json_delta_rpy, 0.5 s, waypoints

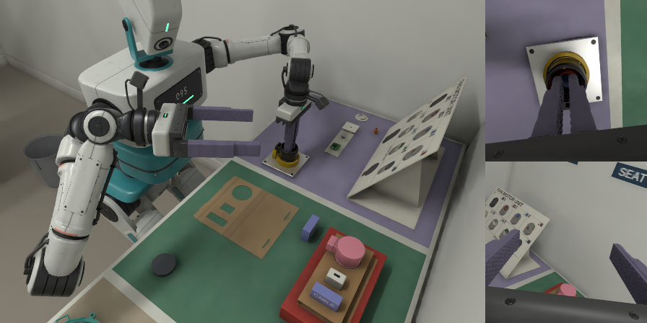R 445 -173 1166, 85 52 -7, 52 -83 19, 128. L 418 165 872, 0 0 -100, -12 -99 0, 9. Base. Camera 660 -604 1531, -35 65 -68, 88 48 1

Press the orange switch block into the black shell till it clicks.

{"right": {"position": {"x": -0.3, "y": -0.2, "z": 0.1}}, "left": {"position": {"x": 47.2, "y": 67.3, "z": 55.3}, "rotation": {"roll": -1.8, "pitch": -14.7, "yaw": 8.0}, "grip": 0.23}, "base": {"forward": -0.1, "left": 0.1, "turn_left": 0.0}}
